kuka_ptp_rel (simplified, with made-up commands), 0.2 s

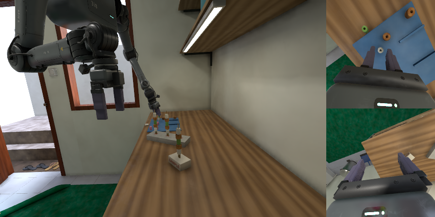R joints -33 -5 9 131 5 -98 -14, 239 -290 298, 0 0 -100, 0 100 0, 94. L joints -24 56 -38 80 0 -33 -65, 176 534 69, 21 31 -93, 82 -57 0, 33. Torso joints 733. Base. Camera 488 -696 394, -20 96 -21, 98 20 -6

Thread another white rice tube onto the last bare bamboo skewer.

L: PTP_REL {A1 0.57, A2 -0.69, A3 -0.29, A4 -1.02, A5 0.11, A6 0.34, A7 -0.43}
